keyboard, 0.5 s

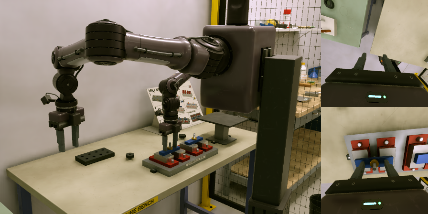R 53 556 1432, 0 100 1, 68 0 73, 58. L -295 392 1006, 0 100 0, 53 0 85, 48. Base. Camera 1500, 0 25 97, 100 -1 0

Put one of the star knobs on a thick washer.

R> d2 r24 w6
